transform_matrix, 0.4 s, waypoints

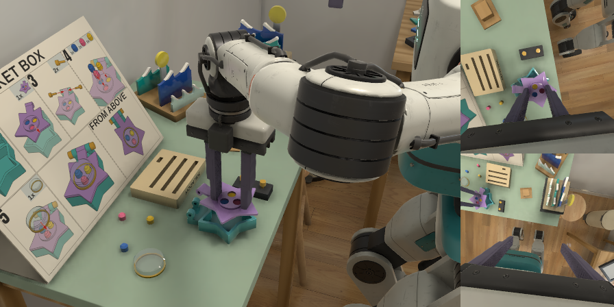R 292 -86 325, 0 0 -100, 0 -100 0, 128. L 397 256 74, 0 0 -100, -99 11 0, 44. Base. Camera 196 850 630, 26 -76 -60, -95 -32 -1
right matrix: 1.000 -0.002 -0.001 0.292 -0.002 -1.000 0.003 -0.086 -0.001 -0.003 -1.000 0.325; gripper: 0.128
left matrix: -0.109 -0.994 0.001 0.397 -0.994 0.109 -0.004 0.256 0.004 -0.002 -1.000 0.074; gripper: 0.044
base: 0.000 0.000 0.000

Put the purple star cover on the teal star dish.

right matrix: 1.000 -0.002 -0.001 0.292 -0.002 -1.000 0.002 -0.087 -0.001 -0.002 -1.000 0.325
left matrix: 0.026 -1.000 0.001 0.395 -1.000 -0.026 0.000 0.261 0.000 -0.001 -1.000 0.058; gripper: 0.040
